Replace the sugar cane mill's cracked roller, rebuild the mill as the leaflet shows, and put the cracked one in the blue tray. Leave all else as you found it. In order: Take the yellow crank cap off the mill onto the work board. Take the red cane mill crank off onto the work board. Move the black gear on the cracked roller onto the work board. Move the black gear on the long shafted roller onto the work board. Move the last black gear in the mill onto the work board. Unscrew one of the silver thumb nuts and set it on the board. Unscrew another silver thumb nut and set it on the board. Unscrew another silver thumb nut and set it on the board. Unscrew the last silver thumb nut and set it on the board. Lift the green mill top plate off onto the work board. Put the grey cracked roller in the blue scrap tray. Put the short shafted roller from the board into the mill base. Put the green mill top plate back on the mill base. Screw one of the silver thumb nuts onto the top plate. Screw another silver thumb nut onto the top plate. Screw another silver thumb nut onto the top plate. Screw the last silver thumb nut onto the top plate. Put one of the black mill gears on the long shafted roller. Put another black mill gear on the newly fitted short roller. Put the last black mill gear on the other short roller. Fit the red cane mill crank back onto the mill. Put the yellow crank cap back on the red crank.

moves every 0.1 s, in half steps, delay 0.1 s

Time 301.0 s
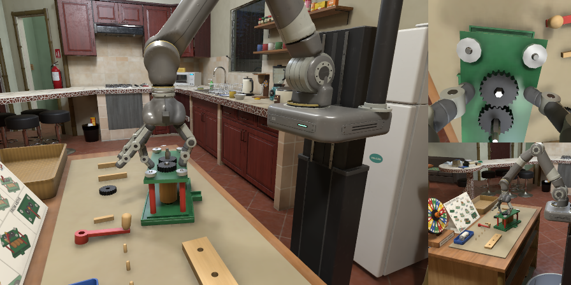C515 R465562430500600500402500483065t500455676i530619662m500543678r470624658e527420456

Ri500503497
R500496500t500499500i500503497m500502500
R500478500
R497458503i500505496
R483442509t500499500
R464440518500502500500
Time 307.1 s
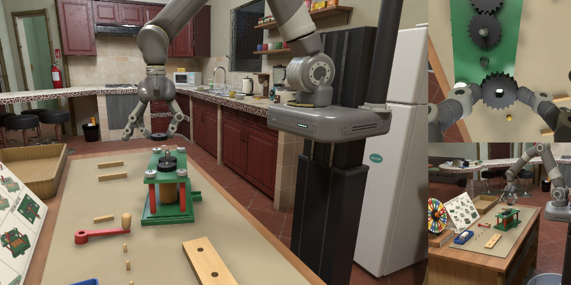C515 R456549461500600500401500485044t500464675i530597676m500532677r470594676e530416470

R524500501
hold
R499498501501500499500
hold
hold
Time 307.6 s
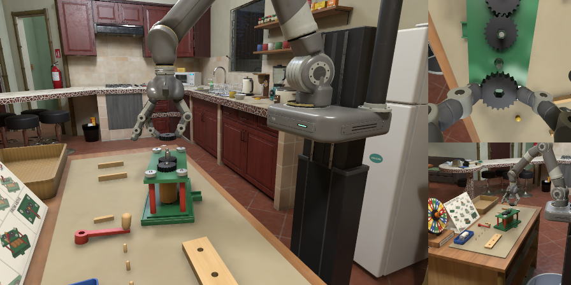C515 R460549462500600500401500487044t500465675i530597676m500532677r470594676e534414470

R503512486
R505526472
R505534472
R503532480
R503526491
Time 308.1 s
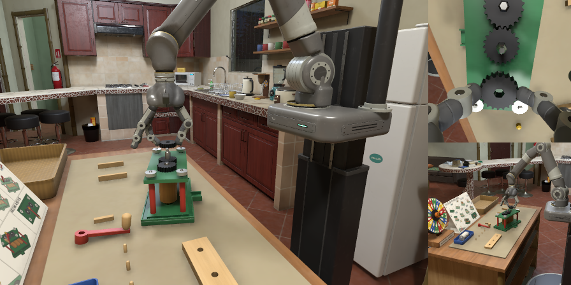C515 R461554457500600500401500487044t500465675i530597676m500532677r470594676e532416468

R501520499
R500516500
R500516500
R500510500
hold
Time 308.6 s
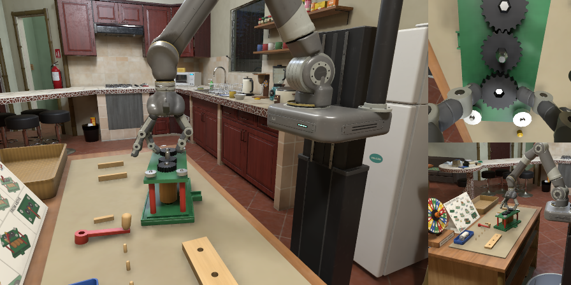C515 R461560456500600500401500487044t500465675i530597676m500532677r470594676e528418467

hold
R500506500
R500516500t500522494m500468489
R500514500t500507498m500489497
Rt500499500m500501500
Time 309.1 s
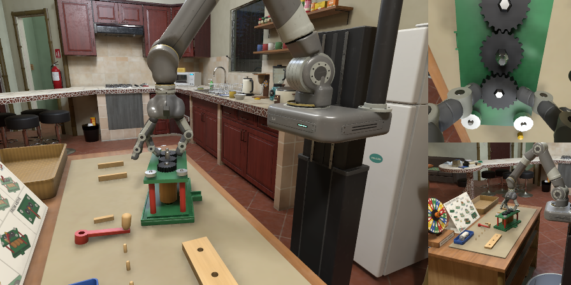C515 R461562456500600500401500487044t500464675i530597676m500532677r470594676e526419467

Rt500498500m500502500
Rt500497500m500502500
Rt500496500m500503500
Rt500491500i500513492m500508500r500514493
Rt500493501i500517490m500508501r500520489
Ri500516490r500522487
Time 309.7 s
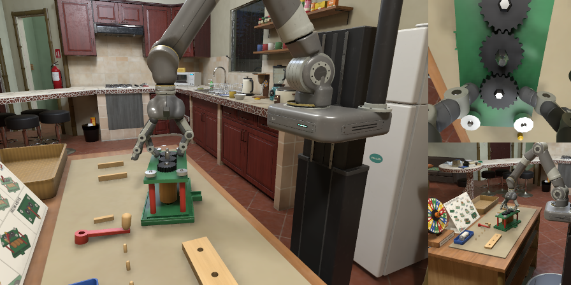C515 R461562456500600500401500487055t500459675i530599675m500537677r470597675e526419467

Ri500516489r500516489
Ri500512491r500511491
R500498500i500509493r500507494
R500496500i500504496
R500496500r500503498
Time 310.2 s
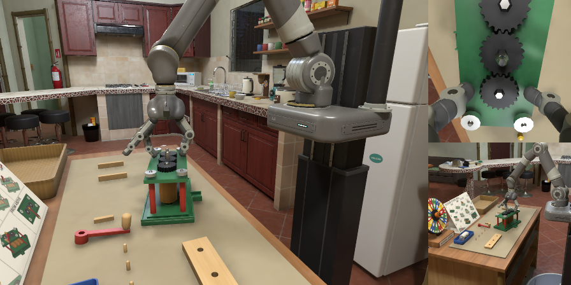C515 R461562456500600500401500487065t500454676i530622659m500543678r470622659e526419467

Ri500502498
Ri500505496
hold
R500498500i500503497r500501499
R500486500r500502498
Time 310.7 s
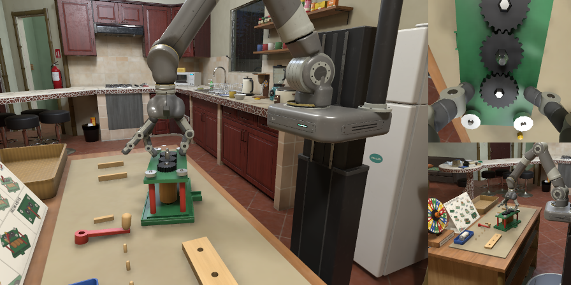C515 R461562456500600500401500487065t500454676i530624657m500543678r470623658e526419467

R500470500
R500454500
R500448500
R500456500
R501470501
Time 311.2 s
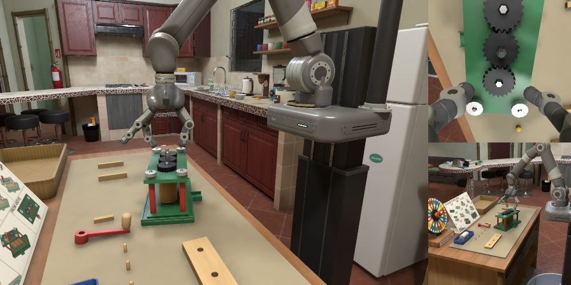C515 R461553456500600500401500487065t500454676i530625657m500543678r470623659e532415468

R500484500
hold
hold
hold
Rt500498501i500498502m500503501r500501499
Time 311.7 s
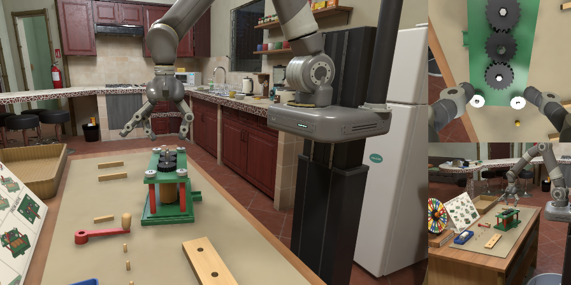C515 R461549456500600500401500487065t500454676i530625657m500543678r470623659e535414468

Rt500486504i500491508m500514503r500493505
Rt500469503i500479515m500528503r500484511
Rt500459500i500470519m500540500r500474516
Rt500468498i500474514m500530498r500482510
Rt500482497m500521497r500491504
